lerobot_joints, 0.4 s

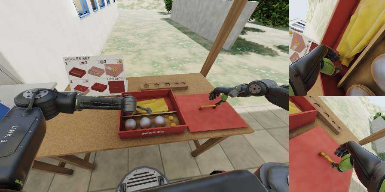R joints 72 96 -82 100 91 -42 -2, 422 -510 102, 0 -1 -100, 99 11 0, 30, tips 15 25 125, 21 70 125, 4 69 125, -13 70 122, -28 72 109. L joints 85 16 -107 102 39 -78 75, 495 20 35, 10 29 -95, -95 31 -1, 21, tips 15 -29 124, 21 -64 125, 4 -65 125, -12 -65 122, -27 -67 109. Torso joints 390. Base. Head -9 46. Camera 102 -16 560, 68 -11 -72, -16 -99 0
{"right_j1.pos": 71.9, "right_j2.pos": 95.6, "right_j3.pos": -82.5, "right_j4.pos": 100.2, "right_j5.pos": 90.8, "right_j6.pos": -42.5, "right_j7.pos": -2.3, "right_grip.pos": 31, "right_thumb_x.pos": 14.8, "right_thumb_y.pos": 24.6, "right_thumb_z.pos": 124.7, "right_index_x.pos": 20.9, "right_index_y.pos": 69.6, "right_index_z.pos": 125.1, "right_middle_x.pos": 3.8, "right_middle_y.pos": 69.2, "right_middle_z.pos": 125.4, "right_ring_x.pos": -12.8, "right_ring_y.pos": 70.3, "right_ring_z.pos": 121.8, "right_little_x.pos": -27.7, "right_little_y.pos": 72.0, "right_little_z.pos": 108.9, "left_j1.pos": 85.0, "left_j2.pos": 16.2, "left_j3.pos": -107.4, "left_j4.pos": 102.0, "left_j5.pos": 39.0, "left_j6.pos": -78.0, "left_j7.pos": 74.8, "left_grip.pos": 22, "left_thumb_x.pos": 14.6, "left_thumb_y.pos": -29.0, "left_thumb_z.pos": 123.9, "left_index_x.pos": 20.8, "left_index_y.pos": -64.4, "left_index_z.pos": 125.0, "left_middle_x.pos": 3.8, "left_middle_y.pos": -64.8, "left_middle_z.pos": 125.5, "left_ring_x.pos": -12.2, "left_ring_y.pos": -65.0, "left_ring_z.pos": 121.8, "left_little_x.pos": -27.5, "left_little_y.pos": -67.3, "left_little_z.pos": 109.3, "t1.pos": 389.8, "forward.pos": 0.0, "left.pos": 0.0, "turn_left.pos": 0.0, "pan.pos": -9.1, "tilt.pos": 46.1}

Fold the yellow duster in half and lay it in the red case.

{"right_j1.pos": 71.9, "right_j2.pos": 95.5, "right_j3.pos": -82.5, "right_j4.pos": 100.1, "right_j5.pos": 90.9, "right_j6.pos": -42.5, "right_j7.pos": -2.3, "right_grip.pos": 31, "right_thumb_x.pos": 14.9, "right_thumb_y.pos": 24.6, "right_thumb_z.pos": 124.7, "right_index_x.pos": 20.9, "right_index_y.pos": 69.6, "right_index_z.pos": 125.1, "right_middle_x.pos": 3.8, "right_middle_y.pos": 69.3, "right_middle_z.pos": 125.4, "right_ring_x.pos": -12.7, "right_ring_y.pos": 70.3, "right_ring_z.pos": 121.7, "right_little_x.pos": -27.7, "right_little_y.pos": 72.1, "right_little_z.pos": 108.9, "left_j1.pos": 83.6, "left_j2.pos": 16.0, "left_j3.pos": -108.0, "left_j4.pos": 101.0, "left_j5.pos": 37.5, "left_j6.pos": -77.3, "left_j7.pos": 75.1, "left_grip.pos": 22, "left_thumb_x.pos": 14.7, "left_thumb_y.pos": -28.7, "left_thumb_z.pos": 123.9, "left_index_x.pos": 20.8, "left_index_y.pos": -64.6, "left_index_z.pos": 125.1, "left_middle_x.pos": 3.9, "left_middle_y.pos": -64.7, "left_middle_z.pos": 124.6, "left_ring_x.pos": -12.2, "left_ring_y.pos": -65.1, "left_ring_z.pos": 121.1, "left_little_x.pos": -27.4, "left_little_y.pos": -67.1, "left_little_z.pos": 109.3, "t1.pos": 389.8, "forward.pos": 0.0, "left.pos": 0.0, "turn_left.pos": 0.0, "pan.pos": -9.1, "tilt.pos": 46.0}
